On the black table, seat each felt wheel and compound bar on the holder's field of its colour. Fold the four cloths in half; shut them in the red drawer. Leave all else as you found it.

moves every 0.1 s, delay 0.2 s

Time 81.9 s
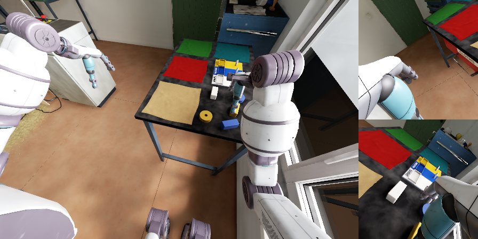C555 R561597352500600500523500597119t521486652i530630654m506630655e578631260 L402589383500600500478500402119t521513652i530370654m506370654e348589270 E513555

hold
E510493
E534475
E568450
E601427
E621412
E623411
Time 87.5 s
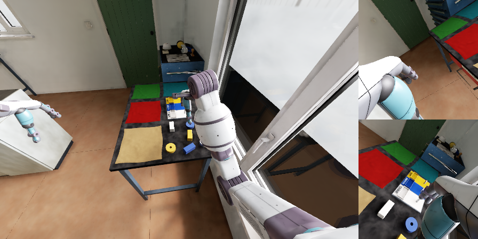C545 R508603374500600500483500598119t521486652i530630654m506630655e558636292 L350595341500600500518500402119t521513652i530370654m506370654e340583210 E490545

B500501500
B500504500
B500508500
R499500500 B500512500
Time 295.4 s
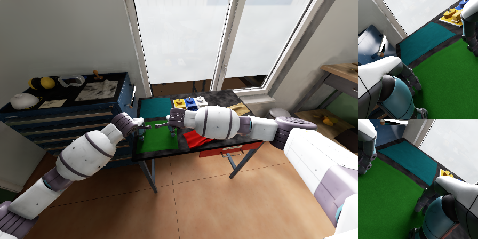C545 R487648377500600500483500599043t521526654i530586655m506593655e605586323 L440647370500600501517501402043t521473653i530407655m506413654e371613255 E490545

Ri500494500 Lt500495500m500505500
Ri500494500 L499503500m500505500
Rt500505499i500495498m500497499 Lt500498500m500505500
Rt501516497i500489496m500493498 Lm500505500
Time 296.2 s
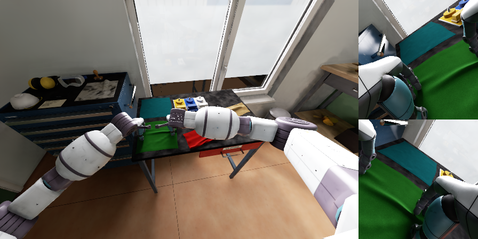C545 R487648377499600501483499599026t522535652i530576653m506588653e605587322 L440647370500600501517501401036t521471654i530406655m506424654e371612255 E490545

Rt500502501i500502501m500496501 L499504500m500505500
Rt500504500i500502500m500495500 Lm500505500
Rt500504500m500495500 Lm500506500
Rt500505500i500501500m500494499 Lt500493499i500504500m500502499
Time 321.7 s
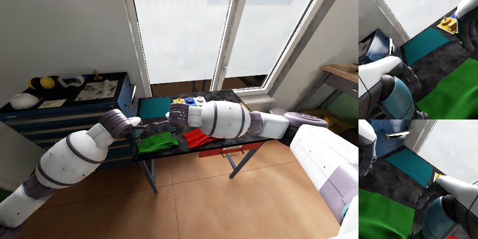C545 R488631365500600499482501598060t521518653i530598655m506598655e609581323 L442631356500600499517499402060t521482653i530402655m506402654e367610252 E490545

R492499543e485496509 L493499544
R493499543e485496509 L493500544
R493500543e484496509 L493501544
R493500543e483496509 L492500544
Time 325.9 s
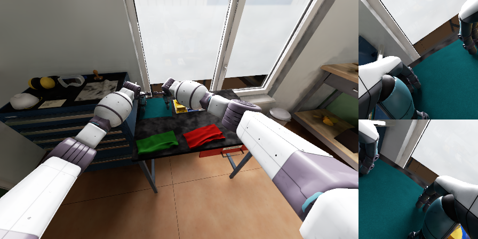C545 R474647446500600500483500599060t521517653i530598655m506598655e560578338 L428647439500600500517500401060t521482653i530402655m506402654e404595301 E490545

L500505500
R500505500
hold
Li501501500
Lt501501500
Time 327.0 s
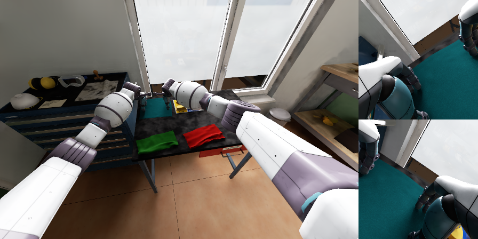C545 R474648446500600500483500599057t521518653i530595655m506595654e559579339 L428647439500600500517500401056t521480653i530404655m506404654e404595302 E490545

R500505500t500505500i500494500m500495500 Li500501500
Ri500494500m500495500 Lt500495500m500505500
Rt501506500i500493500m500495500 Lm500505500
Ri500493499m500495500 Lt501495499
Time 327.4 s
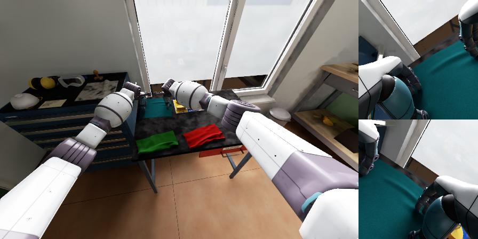C545 R474648446500600501483499599051t521520653i530592655m506590654e559579338 L428647439500600500517500401050t521478654i530405655m506409654e404595301 E490545

Rt501506500i500492499m500495500 Lt501494499m500505500
Rt500506500i500493500m500495500 Li500501500m500505500
Rt500506500i500495500m500495500 Lt500496500m500505500
R500505501t500507500i500495500m500494500 Lm500505500
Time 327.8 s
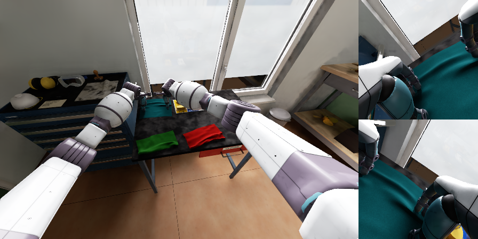C545 R474648446500600500483500599042t521523653i530585655m506585655e559579339 L428647439500600500517500401044t521474653i530404655m506414654e404595301 E490545

Rt500508500i500493500m500494500 Lt500497501m500505500
Rt501509500m500494500 L499505500t500497500m500501500
Rt501510499i500494500m500494500 Lt500496500
R501505501t501511499i500493500m500494500 Lt500495500
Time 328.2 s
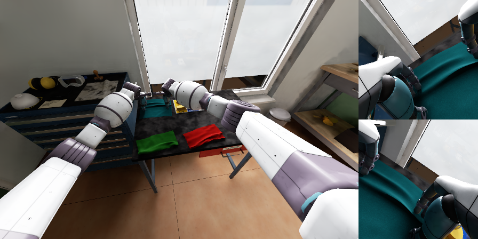C545 R474648446500600500483500599034t521524654i530579655m506579655e559579339 L428647439500600501517501401039t522470653i530405655m506417655e404595301 E490545

Rt501511499i500493500m500494500
Rt500508499i500492499m500494499 Lt500495500
Rt500506500i500491499m500493499 Lt500494500
Rt500506500i500494499m500494499 L499505501t500493499
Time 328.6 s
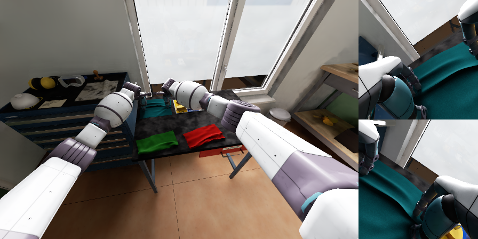C545 R474647447500600500483500599019t522534654i530573656m506573655e559579339 L428647439500600500517500401037t522468654i530405655m506417655e404595301 E490545

Rt500506500i500497499m500495500 Lt500492498i500505499m500503499
Rt500507500m500495500 L499504501t501482495i500512498m500507498
Rt500503499m500495500 Lt502475492i500518497m500510497
Rt500508498i500495499m500498499 L500504500t502477492i500516497m500509497
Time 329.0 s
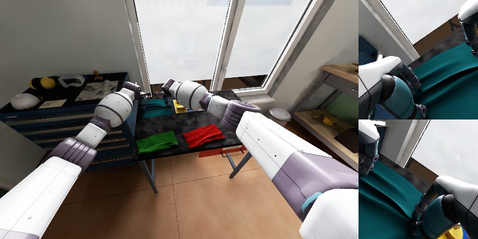C545 R474647446500600501483499599009t522538654i530568655m506567655e559579339 L428647439500600500517500401033t522465654i530405655m506417655e404595302 E490545

Rt501518494i500488496m500495497 L500504500i500512497m500507498
Rt502528491i499482493m500493496 Lt501492497i500508498m500505499
Rt502530489i499482492m501491496 L500503500t500496499
R501505500m501492496 Lt500495499i500507499m500504500
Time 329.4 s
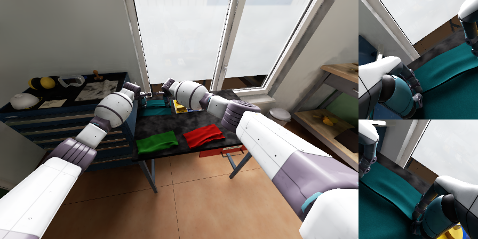C545 R474647446500600500483500599003t522541654i530565655m506564654e559579338 L428648439500600500517500401000t524440646i530421652m506427652e404595301 E490545

Rt501526490 L500504500t500494498i500508498m500504499
Lt500493498i500509498m500504499
Lt500492498i500510498m501505499
Lt500492497
L500505500t500491496m500505498
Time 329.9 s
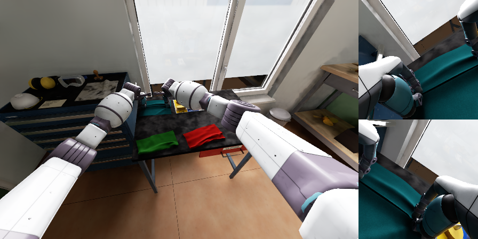C545 R474647446500600501483499599000t524545653i530565654m506562654e559579338 L428648439500600501517501401000t524439647i530422653m506431652e404596301 E490545

Lt500490496i499511497m500506498
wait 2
Lt500489495i500512496m500506498
Rt501522491i499486494m500495497 Lt500493497i500510497m500503499
Rt499505497i499503499m500509500 Lt499510502i500500499m500492500
Rt498485500i500521500m500524501 Lt498529505i500489501m501486501
R501505500t498477501i499525500 Lt498531505i500485502m500479502
Rt498474502i500525501m500525501 Lt498529503i501483502m500482502
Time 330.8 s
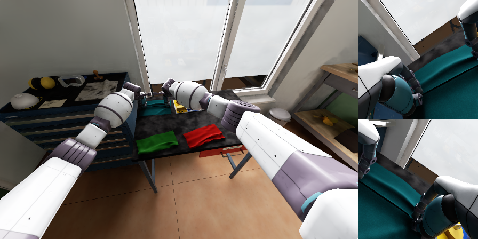C545 R474648446500600501483499599000t524546652i530566654m505564653e559579338 L428647439500600501517501401000t524440648i529423653m506432653e404596301 E490545

Rt499479500i500521500m500519500 Lt499522501i501484501m500481501
Rt499485499i500514499m501515499 L499505501t499517500i501486501m500485500
L499504502t499513500i500489501m500488501
Rt500494500i500504500 Lm500492501
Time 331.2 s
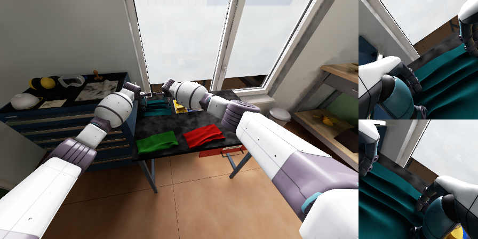C545 R474648446500600501483499599048t521524653i530592654m506592654e559579339 L428647439500600500517500401041t522472653i530411654m506411654e404596302 E490545

Rt501508501i500498501m500500501 Lt500497500i500494501m500494501
Rt501521499i500490500m499495500 L499504501t501487500i500502500m500501500
Rt502531496i500483499m499491500 Lt501478498i500509499m500505500
Rt503530494i500483498m500491499 L499503501t502473496i500515498m500509499
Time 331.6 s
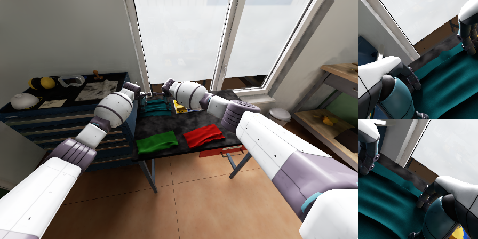C545 R474648446500600500483500599062t521518652i530599654m507600653e559579338 L428647439500600501517501401060t521483653i530406654m506402654e404596301 E490545

Rm500492499 Li499515498m500508499
Rt500503500m500494500 Lt501490498i500509499m500508499
Rt499494503i500501501 Lt500501501i500501500m500506500
Rt498491504 Lt499506502i500498501
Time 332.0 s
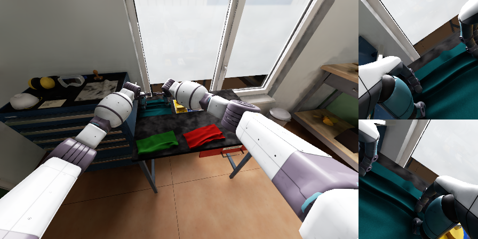C545 R474648446500600501483499599018t524549648i530582652m506592653e559579338 L428647439500600501517501401024t523456650i530418653m506406653e404595301 E490545

Rt499493503i500503502 Lt499507502i500497501m500503501
Rt499495502i500503501m500498501 Lt499506502
Rt499496502 Lt499505502i500498501
Rm500499501
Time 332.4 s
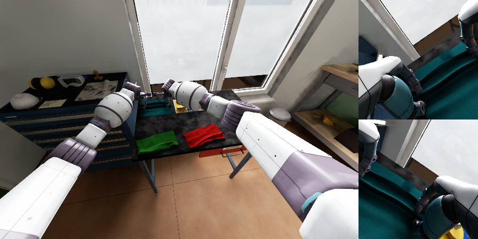C545 R474648446500600501483499599022t522543651i530582653m506588653e559579338 L428647439500600500517500401024t522459651i530419653m506410654e404595301 E490545

Rt500496501 Lt500503501i500499501
Rm500499500
hold
R501503500t499496501 L500502500
hold
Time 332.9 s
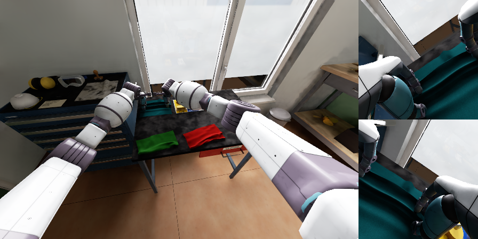C545 R474648446500600501483499599024t522541652i530585654m506587654e559579338 L428647439500600500517500401029t521464653i530418654m506412654e404595301 E490545

Rt499495501
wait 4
Rt500497501 Li500499500
hold
hold
Rt500495501i500502501m500501500 Lt500503500i500497500m500499500
Rt500486501i500508501m500507500 Lt500510501i500490501m500494501
Rt500477501i500515500m500514500 Lt500519501i500483501m500488501
Rt500477501i500516500m500514500 Lt500520500i500482500m500486500
Rt500479500i500513500 Lt500517499i500485500m500488500
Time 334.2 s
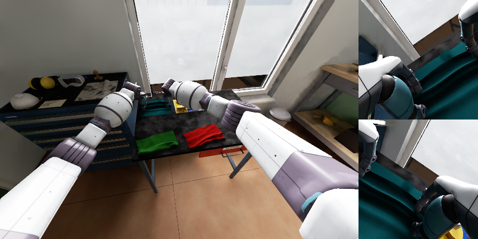C545 R474648446500600500483500599030t521537653i530586655m506588654e559579338 L428647439500600500517500401033t521467653i530416654m506411654e404595301 E490545

Rt500483499i500505500m500504500 Li500489499m500491500
Rt500485499 Li500491500m500493501
Rt500489500m500502501 Lt500504500
Rt500494500i500499500m500502501 Li500501500
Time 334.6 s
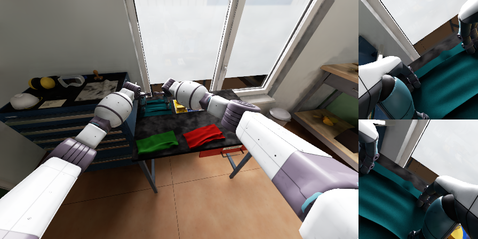C545 R474648446500600500483500599066t522515653i530603655m506601654e559579338 L428647439500600500517500401067t521485653i530398654m506399654e404595301 E490545

Rm500503501 Li500504500
Rt500496500 Lm499495500
Rt500497500 Lt500496500i500501500m500499500
Rt500498500 Lt500492500i500502500m500502500
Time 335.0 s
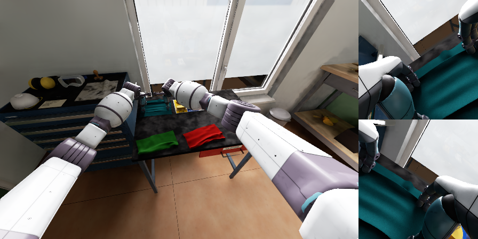C545 R474648446500600501483499599071t522510653i530602655m506601654e559579338 L428647439500600500517500401071t521488653i530396654m506398654e404595301 E490545

Rt500499500m500504500 Lt501491500
Lm500503500
Rt500500501m500504501 Lt500495500i500501500m500503500
Rm500504501 Lt500497500
Rt499501501 Li500501500m500503500
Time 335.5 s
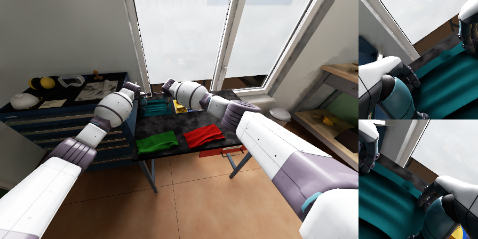C545 R474648446500600501483499599071t521511653i530602655m506602654e559579338 L428647439500600500517500401065t522483653i530398654m506398654e404595301 E490545

R500503500i500499500m500502500 Lt500501500
Rt500504500i500497500m500499500
Rt500508499i500495500m500497500 L500503500
Rt501510499i500495500
R500502500i500495500m500496500 Lt500501500
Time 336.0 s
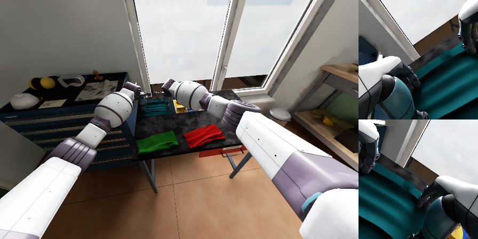C545 R474648446500600500483500599068t521512654i530600655m506602654e559579338 L428647439500600500517500401061t522481653i530399654m506400654e404595301 E490545

Rm500496500
R500503501t500503500m500496500 L500502500
Rt500502500i500498500m500497500
Rt500501500 Li500499500
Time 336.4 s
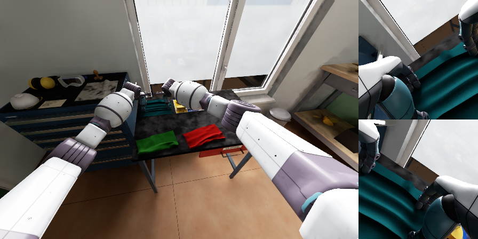C545 R474648446500600500483500599057t522519653i530595655m506597654e559579338 L428647439500600500517500401061t522481653i530399654m506400654e404595301 E490545

hold
Rm500499500
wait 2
R500503500i501500500 L500503500t500501500
R500504500t499500500i500501500m500501500 L500504500t500502500i500501500m500501500
R500505500i500503500m500503500 Lt500503500m500500501
Rt500499500i500504500 L500505500i500502500
Rt500499500m500503500 Lt500503500i500501500
R500506501i500504500 Lt500503500
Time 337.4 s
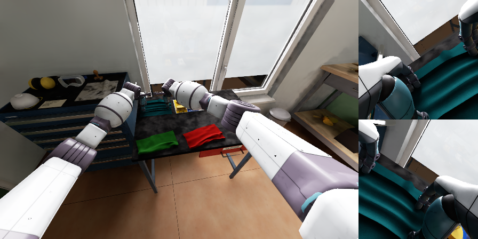C545 R474648446500600500483500599056t522519653i530595655m506596654e559579338 L428647439500600500517500401062t522481653i530399654m506400654e404595301 E490545

hold
Rt500498501m500502501 L500506500
Lt500503501
Ri500502500
Rt500503500i500496500m500497500 Lt500497500i500504500m500503500
Rt500507500i500492500m500493500 Lt500493500i500507500m500507500
Rt500510500i500489500m500490500 Lt500490500i500510500m500510500
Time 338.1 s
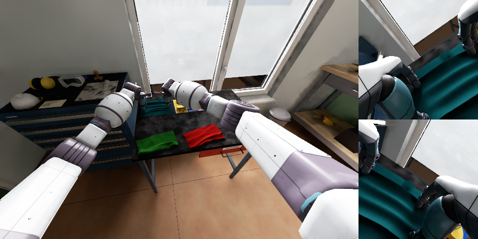C545 R474648447500600500483500599060t521519654i530600655m506598655e559579339 L428647439500600501517501401064t521483653i530400654m506400654e404596302 E490545

Rt500512500i500488500m500488500 Lt500489500i500511500m500500501
Rt500502500i500499500m500499500 Lt500489500i500511500m500499500
R501506502t501514498i500494499m500497499 Lt500490500i500504500
Rt502525495i500488497m500494498 L499506501t500496500i500504500
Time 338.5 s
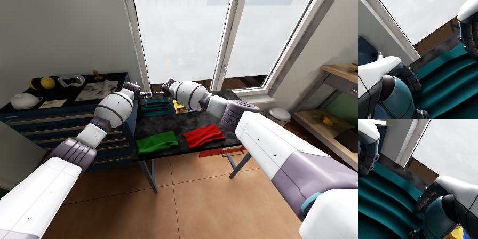C545 R474648446500600500483500599048t521521654i530589655m506589655e559579339 L428647439500600501517501401051t521477654i530409654m506402655e404596302 E490545

Rt503532492i500482495m500490497 L499506502t500494499i500503500
Rt502526493i500485496m500491498 Lt500493499
R500505501i500490498m500493499 Lt501487498i500505499m500503500
Rt500503500i500497500 Lt502479495i500511497m500506499
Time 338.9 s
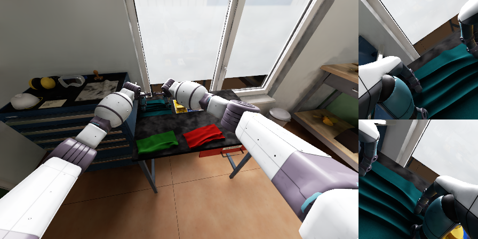C545 R474648446500600500483500599019t522541650i530577652m506582653e559579339 L428647439500600500517500401046t521474654i529416655m506400654e404595302 E490545

R500505500t500499502i500499501m500496500 L499505500t503472492i500516495m500509498
Rt499496503i500501502m500497501 Li500514496m500510499
R500506499t499494503i500502502 Lt501488496i500508498
Rt499493503i500503502 L500504500t500496499m500507499
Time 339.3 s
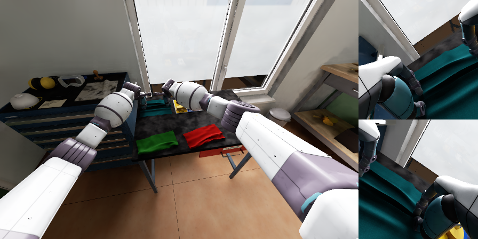C545 R474648446500600501483499599003t523551648i530570651m506578652e559579338 L428647439500600500517500401018t523453650i529426652m506404653e404595301 E490545

R500506499m500498501 L500505500t500498501i500503500m500505500
Rt499494502i500504502 Lt499502501i500502500m500504500
Rt499493502 L500505500t499504502i500500501m500502501
Ri500503501 L500506499t499506502i500499501
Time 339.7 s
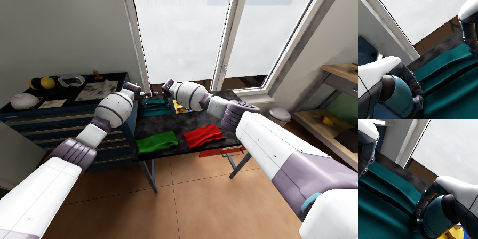C545 R474648447500600501483499599007t522547651i530571653m506577653e559579338 L428648439500600501517501401006t523446648i530431652m506410653e404596301 E490545

Lt499507503i500497502m500501501
Rt500494502 Lt499507502i500496501
R500506499 Lt499506502m500501501
Li500497501
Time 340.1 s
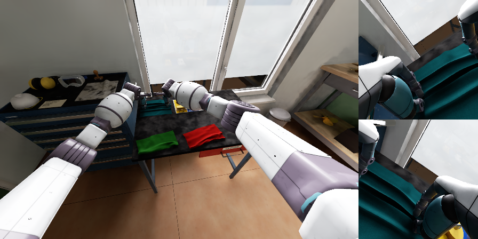C545 R474648447500600501483499599010t522545651i530573653m506577654e559579338 L428648439500600501517501401013t522453651i530430653m506410653e404596301 E490545

Ri500502501 Lt500505501i500497501
Rm500498500 L500506500
Lt500505501i500497501m500500501
hold
hold
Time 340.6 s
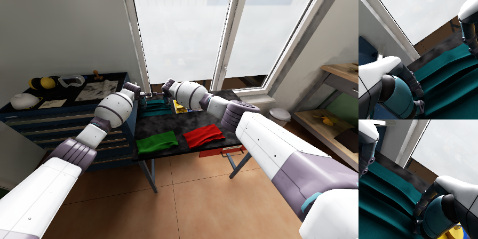C545 R474648447500600501483499599011t522544652i530574654m506577654e559579338 L428647439500600501517501401017t522456652i530428653m506410654e404596301 E490545

hold
L500506500
Lt500504501
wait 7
R500504500 L500504500
R500502500 L500501500
R500499500 L500498500t499503501
R500496500 L500495500i500498501
R500492500t500494501i500504501m500503501 L500492500t500504501i500495501
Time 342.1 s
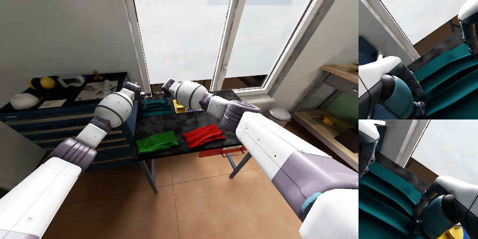C545 R474648446500600501483499599012t522543652i530574654m506576654e559579338 L428647439500600500517500401021t522459652i530426654m506410654e404595301 E490545

R500490499t500490500i500511500m500510500 L500490500t500509501i500489501m500499500
R500490499t500487500i500515500m500515500 L500491500t500513500i500486500
R500492500t500489500 L500492500t500511500
R500493501 L500493500
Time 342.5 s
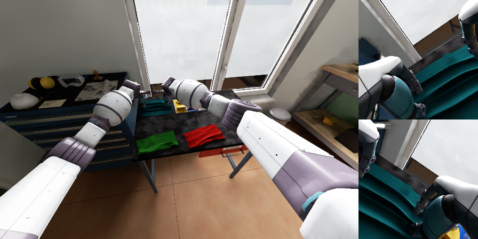C545 R474644446500600500483500599027t522534653i530581655m506581654e560578338 L428644439500600500517500401032t521466654i530418655m505410654e404594301 E490545

R500495500 L500495500
Li500499500
hold
hold
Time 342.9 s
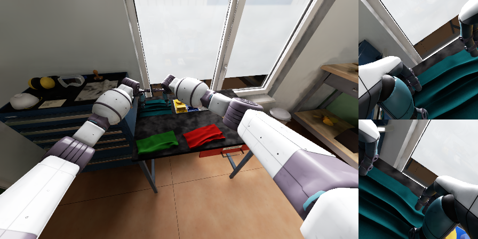C545 R474641446500600500483500599044t522526653i530590655m506591654e561577339 L428641439500600500517500401044t521474653i530410655m505409654e403594302 E490545

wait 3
R501500499t500505500i500496500m500497500 L500500498t500496500i500504500m500504500
R501500497t500508500i500493500m500493500 L500501497t500492500i500508500m500507500
R501501494t500511500i500490500m500490500 L501501494t500489500i500511500m500510500
R501501491t500511500i500489500m500489500 L502501492t500489500i500511500m500511500
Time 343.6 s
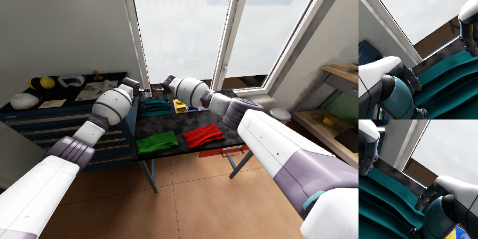C545 R474641446500600500483500599044t522526653i530590655m506590654e561577339 L428641439500600500517500401044t521474653i530410655m505410654e403594301 E490545

R502501489t500510500i500489500m500489500 L503501488t500490500i500506500m500511500
R502500486t500505499i500496499m500498500 L503501486t500497500i500506500m500505500
R502501485t500499500i500499500m500499500 L503501485t500496500i500505500m500504500
R503501484t500501500i500498500m500498500e515501498 L502501485t500498499i500504499
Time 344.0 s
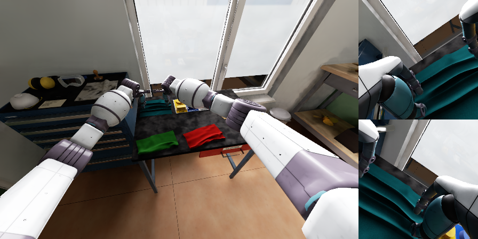C545 R475641443500600501483499599018t522539653i530577655m506578654e564578338 L429641435500600500517500401019t522461653i530422655m505423655e401596299 E490545

R503501484t500504499i500497499m500498499 L503501485t500492498i500505498m500503499
R503500485499499500500t501514496i500490497m500495498 L503501485t499500500i500501500m500501500
R503501485t500501500i500499500m500498500 L502501484t500500501i500499501
R502502485t500502499i500499500m500499500 L503502485t500502501
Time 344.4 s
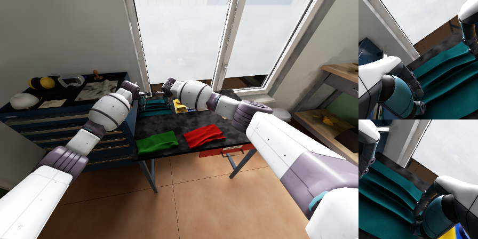C545 R476641436500600501483499599013t522541653i530574654m506575654e571579337 L430641429500600500517500401010t522457653i530428654m505426655e397599294 E490545

R502506487t499493502i500504502m500501501 L502505487e492504491
R502509490t500499500i500501500m501500500 L502510489
R501511493t500505499i500497499m500498500 L501511493
R500510497t500498500i500501500m500501500 L501510497
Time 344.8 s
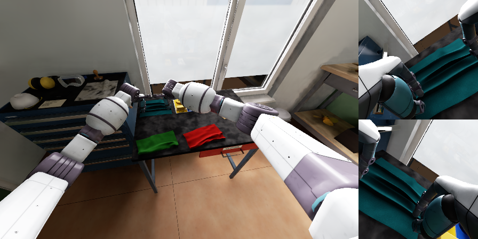C545 R477642430500600500482500598006t522545652i530571654m506573654e575580336 L431642423500600500517500401010t521457653i530427655m505427655e394602290 E490545

R500507499t500502500i500498500m500499500 L500507499
R500504500t500496502i500503502m500501501 L500505499
Ri500502501
R500501500
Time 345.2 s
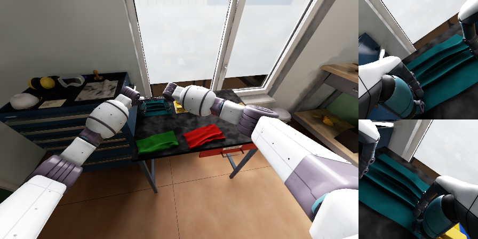C545 R477646428500600500482500598007t522545652i530571654m506573654e576582334 L431646421500600500517500401010t521457653i530427655m505427655e393604288 E490545

Rt500499500
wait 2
R500501500 L500502500
R500503500 L500503500
R500504500 L500504500
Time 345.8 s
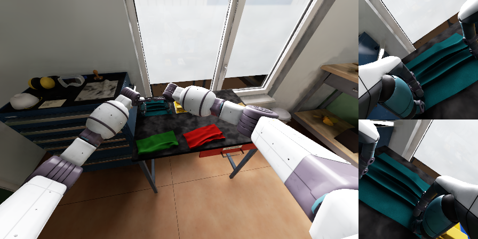C545 R477647428500600500482500598010t522543653i530573655m506573655e576583334 L431646421500600500517500401010t521457653i530427655m505427655e393604288 E490545

R500504500 L500504500
R500504499
L500503500
R500503500
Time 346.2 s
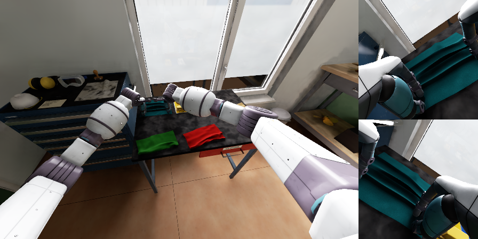C545 R477648429500600500482500598010t522543653i530573655m506573655e575583334 L431647421500600500517500401010t521457653i530427655m505427655e393604288 E490545

hold
R500503499m500500499 L501503499
R500503497i500500499 L501502497t500501500m501499500
R501503494 L501502495
R501503492 L502503493i501501499
